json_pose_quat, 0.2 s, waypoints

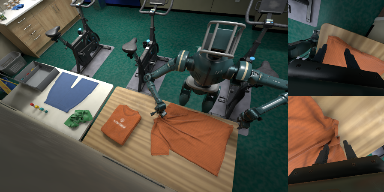R 413 -282 885, -4 -12 -99, -43 -89 12, 44. L 284 354 931, 0 1 -100, 99 11 0, 53. Base. Camera 881 -66 2079, -43 -31 -85, -41 90 -13
{"right": {"position": [0.413, -0.282, 0.885], "rotation": [0.063, 0.973, -0.223, -0.005], "gripper": 0.044}, "left": {"position": [0.284, 0.354, 0.931], "rotation": [0.005, -0.667, -0.745, -0.002], "gripper": 0.053}, "base": [0.000, 0.000, 0.000]}

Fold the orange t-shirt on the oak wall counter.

{"right": {"position": [0.396, -0.276, 0.895], "rotation": [0.041, 0.956, -0.289, -0.005], "gripper": 0.048}, "left": {"rotation": [0.006, -0.668, -0.744, -0.003]}}
